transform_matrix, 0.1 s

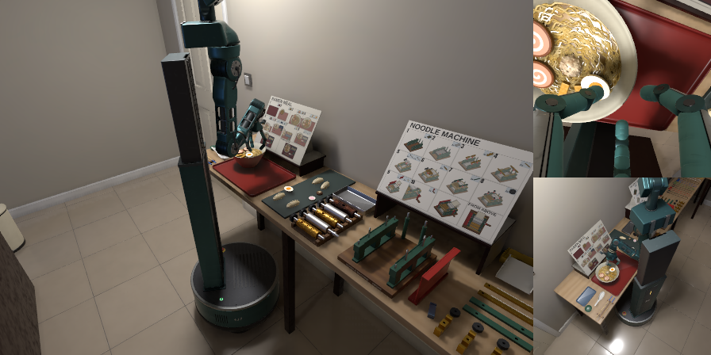R 183 181 149, -2 -10 -99, 28 -96 9, 53, tips 0 -35 153, 30 17 153, -30 17 152. Base. Camera 97 -1342 836, 8 86 -50, 99 -12 -5
matrix: 0.960 0.279 -0.018 0.183 0.276 -0.956 -0.100 0.181 -0.045 0.091 -0.995 0.149; gripper: 0.053; thumb: 0.000 -0.035 0.153; index: 0.030 0.017 0.153; middle: -0.030 0.017 0.152
base: 0.000 0.000 0.000

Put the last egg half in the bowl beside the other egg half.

matrix: 0.997 0.065 -0.034 0.216 0.062 -0.994 -0.087 0.142 -0.040 0.084 -0.996 0.143; index: 0.030 0.018 0.153
